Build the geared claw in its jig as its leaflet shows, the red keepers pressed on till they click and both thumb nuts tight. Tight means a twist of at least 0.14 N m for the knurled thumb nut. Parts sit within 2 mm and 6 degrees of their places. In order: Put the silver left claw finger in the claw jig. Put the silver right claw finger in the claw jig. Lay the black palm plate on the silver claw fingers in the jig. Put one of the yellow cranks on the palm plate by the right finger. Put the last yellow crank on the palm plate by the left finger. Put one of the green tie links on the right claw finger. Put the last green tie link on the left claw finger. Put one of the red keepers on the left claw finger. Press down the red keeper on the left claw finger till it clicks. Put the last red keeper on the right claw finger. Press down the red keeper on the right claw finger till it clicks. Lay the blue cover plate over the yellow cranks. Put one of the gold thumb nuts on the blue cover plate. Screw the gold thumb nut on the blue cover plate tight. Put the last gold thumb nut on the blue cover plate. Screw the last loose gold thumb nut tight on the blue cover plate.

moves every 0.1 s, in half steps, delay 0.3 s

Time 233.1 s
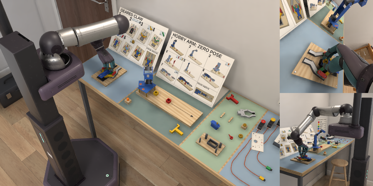C546 R445800599501600500564500424011t511533624i524557624m506562625r490540559l479540554e471698563

hold
Rt505515495i498495498m500491496
R497500497t499500500i500499500m501500500r501499500
Rt500498500i500502500m500502500
Rt500496500i500504500m500504500
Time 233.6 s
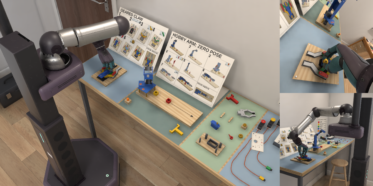C546 R446800599501600500558500419012t512533624i524557624m506562625r490542557l478541552e471699563

Rt501496500i500505500m500504500
hold
Rm500501500
Rm500499500
hold
R500498498
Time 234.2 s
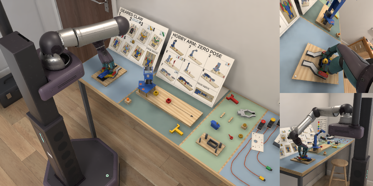C546 R445800599500600500558500419023t512527624i525562625m507567625r491541557l479541552e471699563

R500496498
R500494498
R500490498t501500500i500502500r500499502l500499503
R500486498t502500500i499503500r499501505
R500486498500476500500t503500500r499500505
R500488498500430500500r500499504l500499505e499468504
R500494498500388500500r500499503
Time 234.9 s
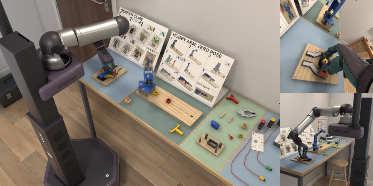C546 R445799599500600500558500419023t512527624i525564625m507566625r491540558l478540553e471699563

R499496496500366500500
R499500496500386500500r500500502l501500502
R499504496500428500500r500500502
R499508496e500496498
R500510498e501510498
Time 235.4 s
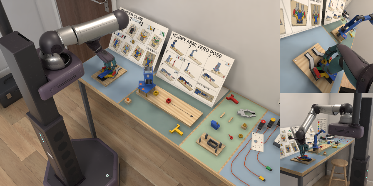C546 R445797599500600500595500468024t515527624i524566625m507566625r490540564l478539559e471691563

R500508498
hold
hold
hold
hold
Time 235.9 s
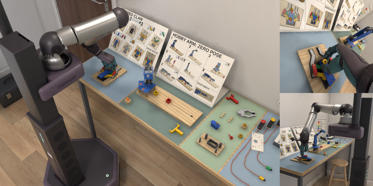C546 R445799599500600500599500489024t515527624i524566625m507566625r490540566l479539560e471688563

hold
hold
R499498496
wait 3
Rt500504500i500497500m500495500
hold
R500500500m500495500
Rt500499501i500497501m500499500
Rt500499500i500497501
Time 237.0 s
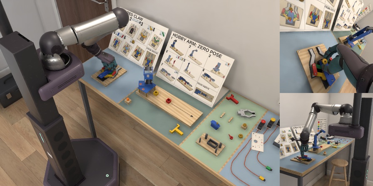C546 R445799599500600500599500489022t515528624i524565625m507565625r490540566l479539560e471688563

Ri500496500
Ri500494500
Rt501507499i500496499m499497499
R500500498t502517495i499493497m499493497r500501498l500500498
R500502498r500500497
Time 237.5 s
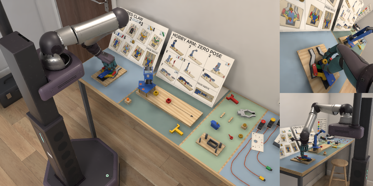C546 R445799599500600500599500489018t514528625i524561626m507562626r490540566l479539560e471688563

R500502498500508500500t502516495i498493497m500493497l501500497
R500502498500546500500t501518494i498491497m500491496r500500497
R501502498500592500500t502521493i498490496m500490496r500500497l501501497e500550500
R500502498500626500500t502522492i498489496r500500497
R499502496500632500500t505525491i497489496m499488495r500500497l500500498
